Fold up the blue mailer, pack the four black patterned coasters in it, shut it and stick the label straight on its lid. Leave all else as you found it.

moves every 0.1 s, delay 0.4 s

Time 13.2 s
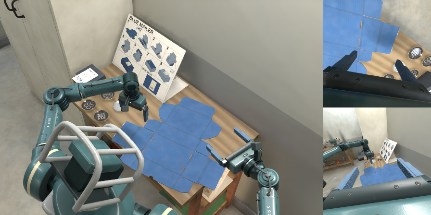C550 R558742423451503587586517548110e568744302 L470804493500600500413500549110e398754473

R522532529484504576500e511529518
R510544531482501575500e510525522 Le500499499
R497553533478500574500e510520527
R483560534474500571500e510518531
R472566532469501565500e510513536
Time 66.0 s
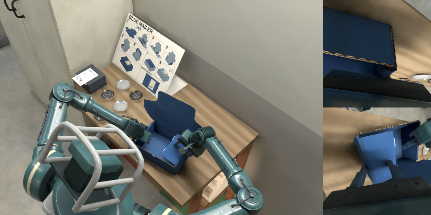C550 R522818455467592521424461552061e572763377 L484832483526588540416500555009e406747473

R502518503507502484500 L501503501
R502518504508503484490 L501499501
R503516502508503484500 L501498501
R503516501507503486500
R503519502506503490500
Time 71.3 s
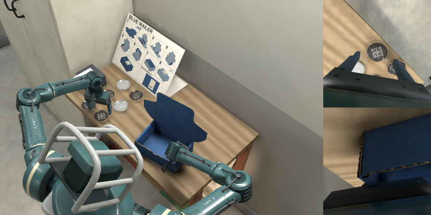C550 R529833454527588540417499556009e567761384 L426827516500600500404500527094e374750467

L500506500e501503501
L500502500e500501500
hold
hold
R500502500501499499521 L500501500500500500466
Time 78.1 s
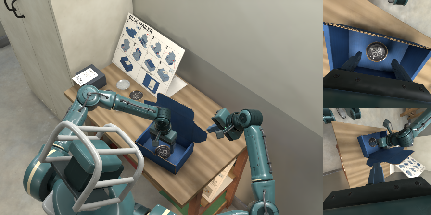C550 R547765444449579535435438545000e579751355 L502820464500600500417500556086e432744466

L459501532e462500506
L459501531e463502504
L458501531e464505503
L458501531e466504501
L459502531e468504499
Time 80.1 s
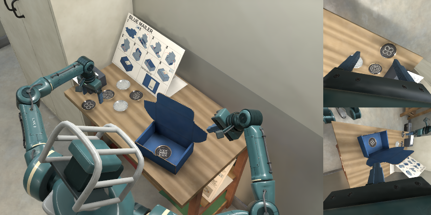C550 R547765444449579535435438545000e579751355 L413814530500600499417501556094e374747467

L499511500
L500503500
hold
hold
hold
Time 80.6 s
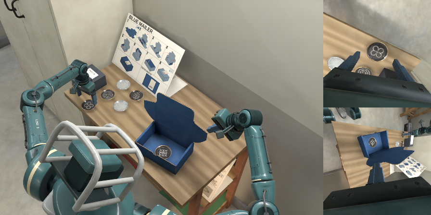C550 R547765444449579535435438545000e579751355 L407825534500600500417500556094e376753468

L500512498
L499523497
L499523499
L500516500
L501510500
L500505500
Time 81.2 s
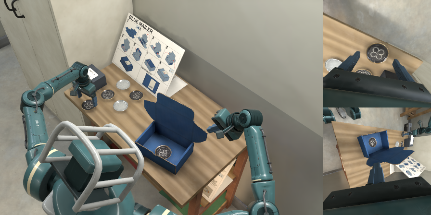C550 R547765444449579535435438545000e579751355 L407830534500600500417500556094e376755469

hold
hold
L500500500500500500466
hold
hold
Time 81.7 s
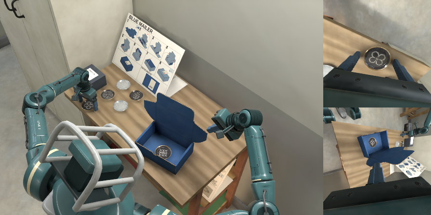C550 R547765444449579535435438545000e579751355 L407835534500600500417500556094e376758469

hold
hold
hold
L500498500
L500488500e500491500
L501475500
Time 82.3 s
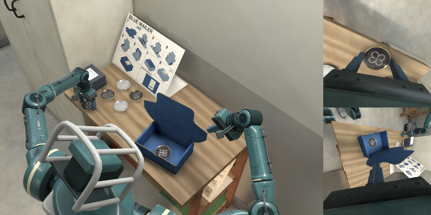C550 R547765444449579535435438545000e579751355 L407835534500600500417500556073e376758469

L502461498
L505455495
L517461487
L529473478
L536486473e502488499
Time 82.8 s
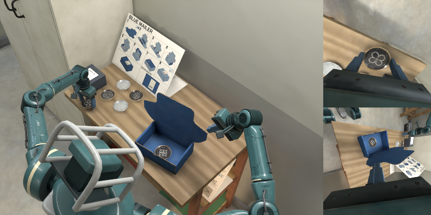C550 R547765444449579535435438545000e579751355 L408827533500600500417500556072e375753468

L540495471e506489500
Re500497499 L542499469e509492502
L542499469e511494503
L541498469e515493504
L541499469
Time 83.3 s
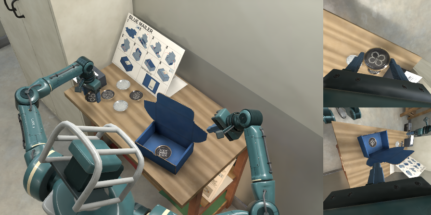C550 R547765444449579535435438545000e579751355 L419812525500600500417500556072e373746467

L541499470
L541499469
L541499469e526492504
L541499469
L541499470
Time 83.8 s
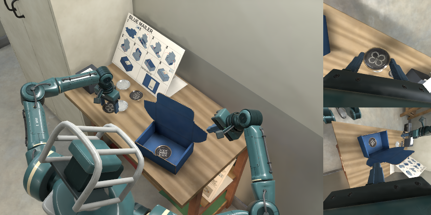C550 R547765444449579535435438545000e579750355 L444811506500600500417500556072e383742469

L541500469
L542499469e536495500
L542499469e537494498
L541498470500501500500e538496496
L540499470e538498494
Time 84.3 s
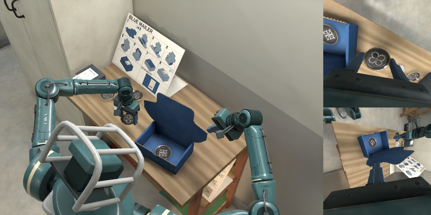C550 R547765444449579535435438545000e579750355 L467811489499600500417500556072e399739471

L541499469e539499492
L540499470e537500491
L531499476e530500491
L521499484e519500493
L511500493
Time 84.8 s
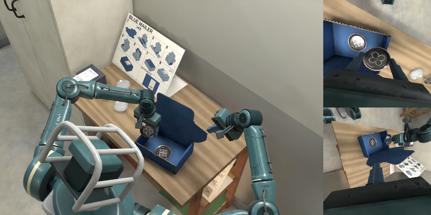C550 R547765444449579535435438545000e578750355 L490810473499600500418499557072e421737468

L503500498
hold
hold
L500515500
L500532500500499500500
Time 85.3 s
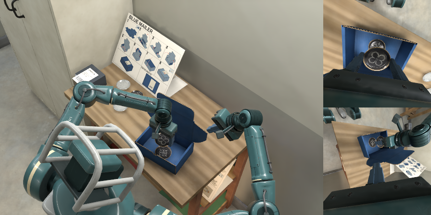C550 R547765444449579535435438545000e579750355 L503810463499600500418499557072e431737465

L499543500
L500545500e507521502
L500534500e505516501
L500519500e503508500
L500509500
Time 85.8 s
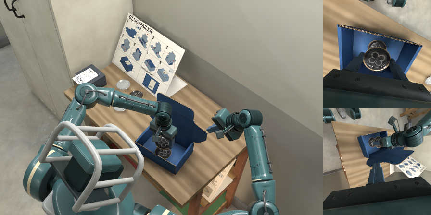C550 R547765444449579535435438545000e579750355 L503819463499600500417499556072e432744466

L500504500500500500514
hold
hold
L500500500
L500498500
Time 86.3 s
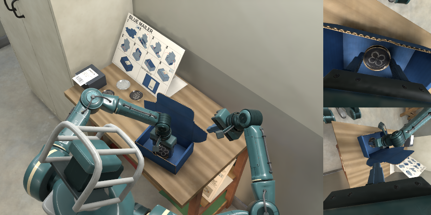C550 R547765444449579535435438545000e578750355 L503832463499600500417500556072e434748466

L500486500
L499472500
L497460502
L493455505500499500508e487475499
L481463514500496500500
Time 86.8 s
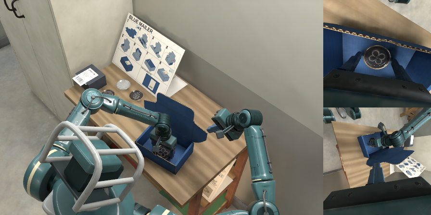C550 R547765444449579535435438545000e578750355 L503833463499600500417499556086e434749466

L468476523500493500500
L460489529499492500500
L458496531499492500500e460497507
L457500531500492501500e462497504
L458500530500491501500e464501503
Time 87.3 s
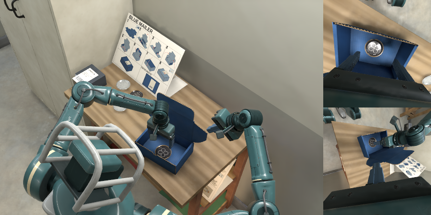C550 R547765444449579535436438545000e579750355 L497812468500600500415500553094e422737468

L458500531500491500500e462502501
L457500531500491500500
L457500531500492501500
L458500532501491501500
L459501533501489500500e473504496
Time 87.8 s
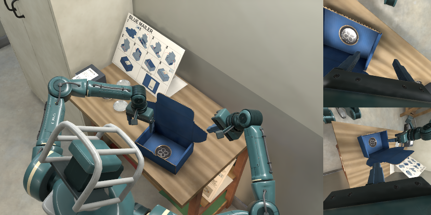C550 R547765444449579535436438545000e579750355 L473810484500600499407500538094e400737470

L459502534500487500500e478503496
L460502534500485500500
L461502535500484501500
L461503536500483501500
L461503535500483500500
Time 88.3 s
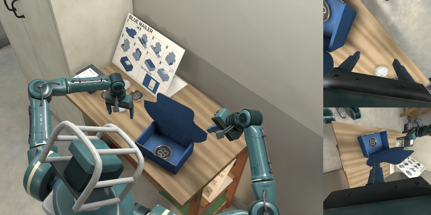C550 R547765444449579535435438545000e579750355 L452810500500600500403500522094e386739469

L462505534501483500500e495506500
L465508533501484500500e500505501
L473517526500488500500
L482526517500493500500
L491526509
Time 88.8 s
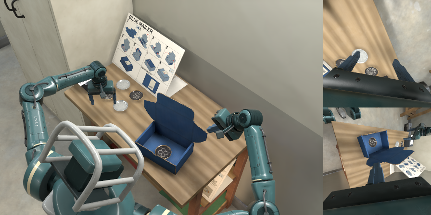C550 R547765444449579535435438545000e579750355 L427812521500600499401500488094e377744468

L497520503
L500511500
hold
hold
hold
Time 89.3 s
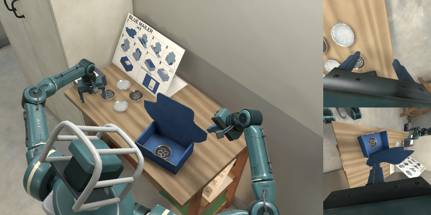C550 R547765444449579535435438545000e579750355 L416823531500600499404500473094e379750469

B501502498
B504508492
B508516483
B511523476
B513528472
B514529471
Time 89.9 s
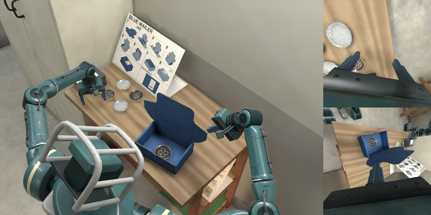C550 R547765444449579535436438545000e578750355 L417824532500600500404500473094e379751471

B513526473
B511521478
B507514485
B503506493
hold
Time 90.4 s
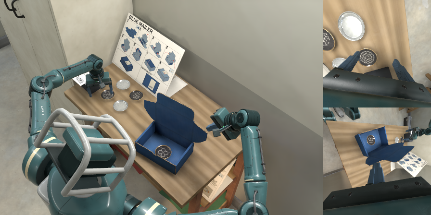C550 R546765447453579540440438551000e568750355 L426824547500600499401500483094e382751491

hold
hold
hold
hold
L501513500
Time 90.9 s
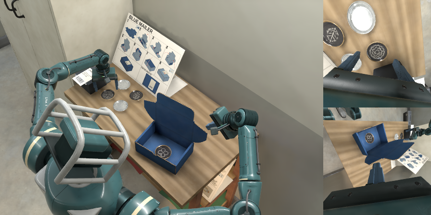C550 R547765448455579542442438554000e566750355 L430824552500600499401500487094e384751496

L502526501
L502526501
L500517500
L500510500
L500505500
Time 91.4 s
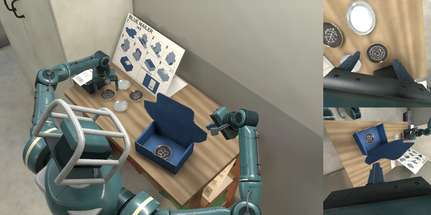C550 R547765447455579542442438554000e566750355 L430830552500600499401500487094e385753497

hold
hold
L500500500501499500466
hold
L500500500500500500500
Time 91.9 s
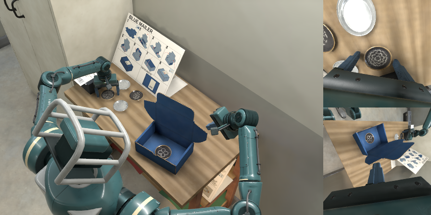C550 R547765448455579542442438554000e566750355 L430835552500600500401500487094e386756497

hold
hold
hold
L500498500
L500488500
L500475500
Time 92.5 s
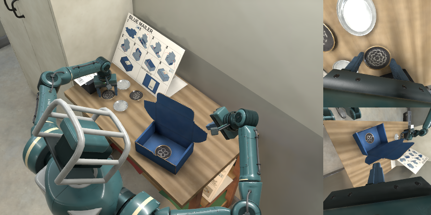C550 R547765448455579542442438554000e566750355 L430835552500600500401500486074e386756497

L501461498e494481497
L502454493500501500500e491476495
L508461480500505500500
L514473467500509500500
L518485458500510500500
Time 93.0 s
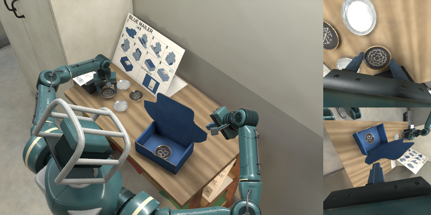C550 R547765448455579542442438554000e566750355 L430828552500600500401500486073e384751496

L520493454499511500500
L520498453499512500500e495493497
L520498453499512500500e499492498
L520498453499511500500e502494499
L521498452500511500500e506494500
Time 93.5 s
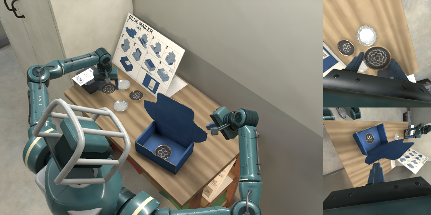C550 R547765448455579542442438554000e566750355 L437812536500600501400500500073e376744493

L523499454500512500500e511493501
L525499455499512500500e517492502
L530499459499510500500
L535499463500508500500
L539500466499507500500
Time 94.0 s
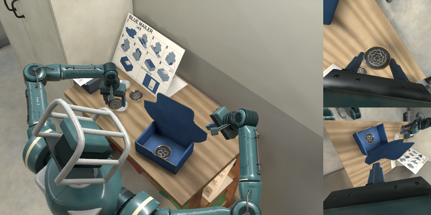C550 R547765448455579542442438554000e566750355 L447811513500600501402500519073e377740492

L541500468499507500500e544493500
L542500469500507500500e545493497
L542500470500507499500e545497495
L541500470500507499500e544500493
L541500470500507500500e544500490
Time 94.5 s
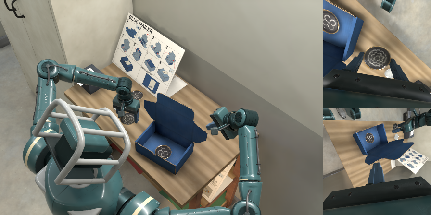C550 R547765448455579542442438554000e566750355 L467810489500600500408500538073e398735494

L542500470500507500500e544500486
L540500470500507499500e541502485
L531500476500506499500e531503487
L521499485e521502490
L511500493499501499500
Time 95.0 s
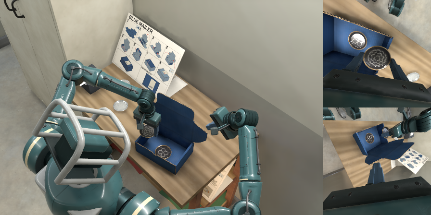C550 R547765448455579542442438554000e566750355 L491810473499600500414499551073e424735489

L503500498
L500500500500501500500
hold
hold
L499514500500499500500
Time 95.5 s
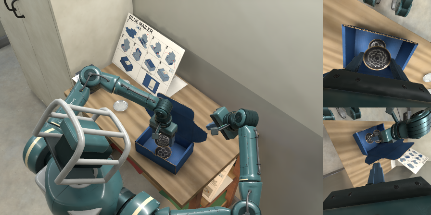C550 R547765448455579542442438554000e566750355 L503810463500600500417500556073e434736484

L499530500
L500541500500499500500
L501543501e509519500
L500532500
L500517500
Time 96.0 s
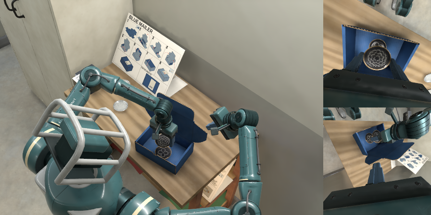C550 R547765448455579542442438554000e566750355 L503815463500600500417500557073e435739485

L500509500
L500505500500500500514
L500501500500500500513
L500500500
hold
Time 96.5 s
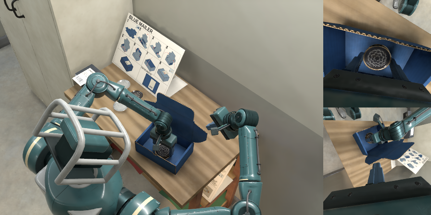C550 R547765448455579542442438554000e566750355 L503831463500600500417500556073e438747485

L500498500
L500486500
L499472501
L496460503
L490455506500500500508e483475502
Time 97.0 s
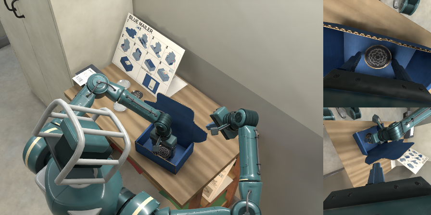C550 R547765448455579542442438554000e566750355 L503832463500600500417500556086e438747485

L477465516e472477507
L465480525500499500500
L459492530
L458498531500499501500
L457500531500499501500e454500510
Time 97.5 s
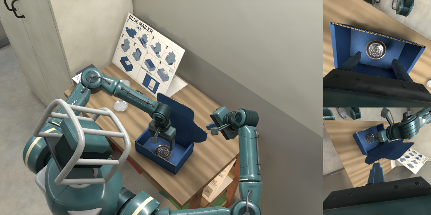C550 R547765448455579542442438554000e566750355 L500814466501600500417500556094e429736487

L456500531500499501500e453501507
L456500531e453503504
L457501532500499501500
L462500535500498500500
L467500539
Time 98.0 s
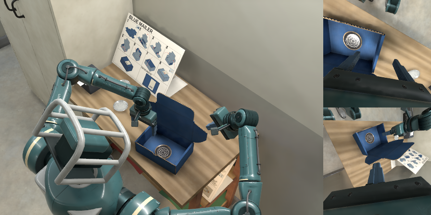C550 R547765448455579542442438554000e566750355 L477810482501600500416501554094e402735494

L482501545501498501500
L497502550501498501500e506503502
L509502551500498500500e519503504
L515502551500498500500e528505505
L516503551e534508505
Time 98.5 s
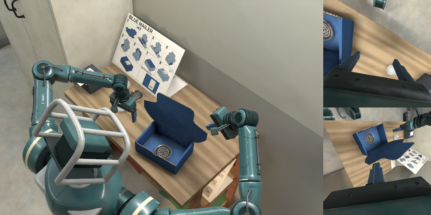C550 R547765448455579542442438554000e566750355 L457810499501600499415501553094e384739494

L517503550501498500500e538510504
L516504547e539513502
L516505545501498500500e543517499
L513515537e542522498
L511527528e539527496
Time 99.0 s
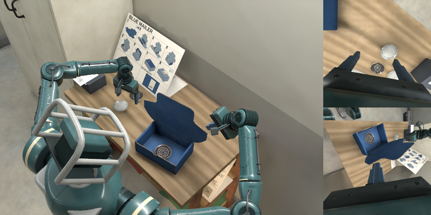C550 R547765448455579542442438554000e566750355 L461812530500600499413500549094e398744496

L507529517e526523495
L504524506
L502514501
hold
hold
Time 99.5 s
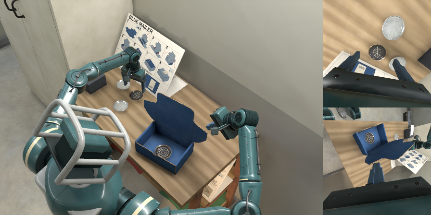C550 R547765448455579542442438554000e566750355 L467820550500600499412500547094e418756495

hold
hold
hold
L500512500
L499523500
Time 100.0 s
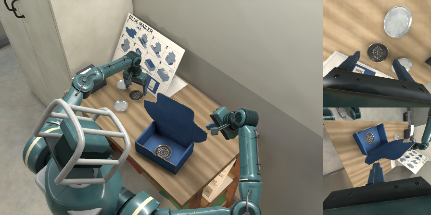C550 R547765448455579542442438554000e566750355 L468825551500600500412500547094e419758495

L499524500
L500517501
L501510500
hold
L500501500
L499501500500499500465
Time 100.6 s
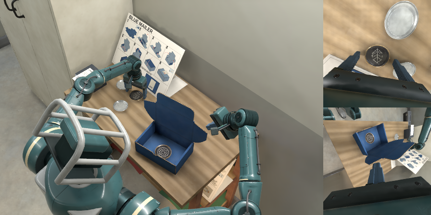C550 R547765448455579542442438554000e566750355 L467833551500600500412500547094e421763494

hold
L500500500
hold
hold
hold
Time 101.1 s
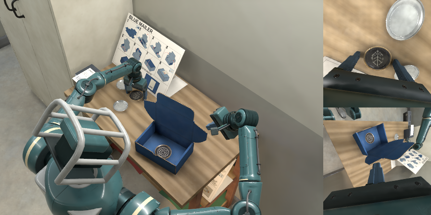C550 R547765448455579542442438554000e566750355 L467835551500600500412500547093e421764494

L500498500
L500487500
L500473500
L499460497
L497454492e484467503
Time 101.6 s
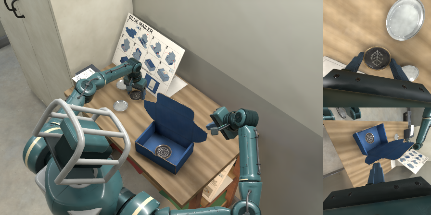C550 R547765448455579542442438554000e566750355 L467835551500600500412500547074e421764494

L494461481500501500500e471466503
L490475468499502500500
L488486459499502500500
L487493453499502500500
L485497449500502500500e462486497
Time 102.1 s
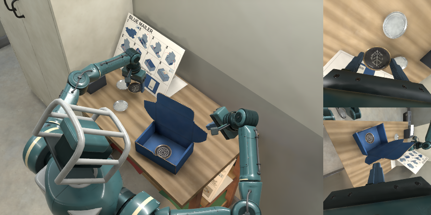C550 R547765448455579542442438554000e566750355 L466815547500600501412500547074e412750496

L485498448500502500500e466487495
L486498447499502500500
L488499448499502500500
L498499449499502500500
L512499451499502501500e509492499
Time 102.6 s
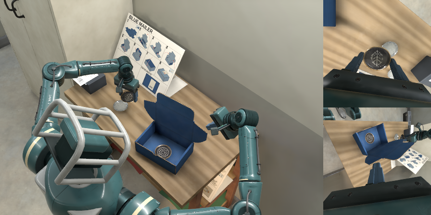C550 R547765448455579542442438554000e566750355 L459811521500600501414500551074e390741495

L526499456499502501500e527490501
L537500463e539491501
L543501467499501499500e546493499
L544501468499501499500
L543500468
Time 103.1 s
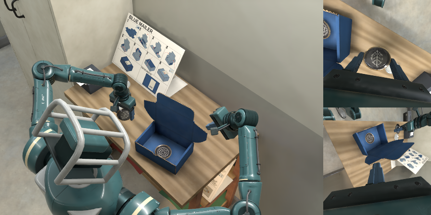C550 R547765448455579542442438554000e566750355 L460810496500600501415499553074e385738494

L543499468500502500500
L544500468e548498487
L544500468500501499500e546499484
L537500472500501499500e538501484
L526500480
